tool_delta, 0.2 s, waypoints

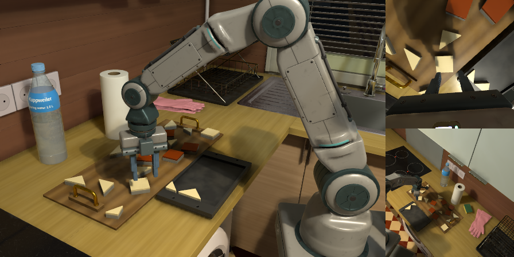R -115 494 763, 1 100 0, 94 0 33, 42. Base. Camera 559, 1 43 90, 100 -2 0

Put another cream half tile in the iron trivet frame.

R536428499500501494500 B500500500
